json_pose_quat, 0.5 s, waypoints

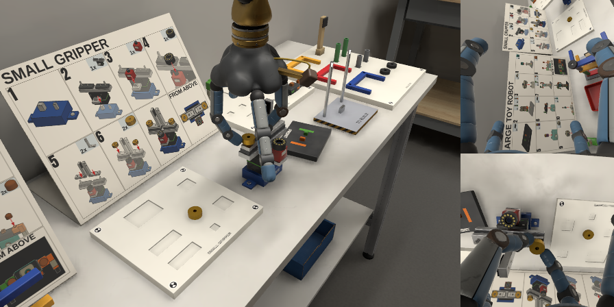R 699 -103 976, 0 1 -100, 61 79 0, 22, tips 0 -21 179, 146 0 158, 0 21 179, -146 0 158. L 659 499 1186, 51 -70 -50, -86 -48 -19, 195, tips 0 110 179, 110 0 179, 0 -110 179, -110 0 179. Camera 296 391 1387, 55 -60 -58, -75 -67 -1
{"right": {"position": [0.699, -0.103, 0.976], "rotation": [0.002, -0.322, -0.947, -0.002], "gripper": 0.022, "thumb": [0.000, -0.021, 0.179], "index": [0.146, 0.000, 0.158], "middle": [0.000, 0.021, 0.179], "ring": [-0.146, 0.000, 0.158]}, "left": {"position": [0.659, 0.499, 1.186], "rotation": [0.178, 0.724, -0.476, 0.466], "gripper": 0.195, "thumb": [0.000, 0.110, 0.179], "index": [0.110, 0.000, 0.179], "middle": [0.000, -0.110, 0.179], "ring": [-0.110, 0.000, 0.179]}}

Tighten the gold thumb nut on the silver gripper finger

{"right": {"rotation": [0.002, -0.714, -0.700, -0.002], "gripper": 0.006, "thumb": [0.000, -0.018, 0.177], "index": [0.134, 0.000, 0.167], "middle": [0.000, 0.016, 0.176], "ring": [-0.139, 0.000, 0.164]}, "left": {"rotation": [0.177, 0.724, -0.476, 0.467]}}
